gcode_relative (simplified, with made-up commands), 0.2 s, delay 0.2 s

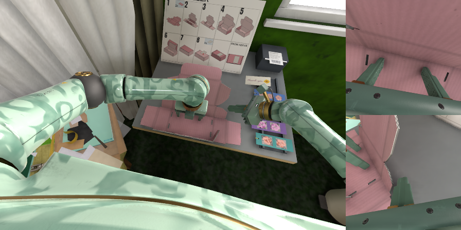R 504 -146 837, 31 70 -65, 92 -40 1, 0. L 440 20 816, 14 0 -99, 2 -100 0, 80. Base. Camera 123 15 1374, 48 11 -87, 23 -97 0

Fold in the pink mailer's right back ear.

T1 G91 G1 X-22.4 Y5.7 Z-0.5
T2 G91 G1 X0.0 Y0.0 Z0.0 A0.0 B0.0 C0.0 S80.0
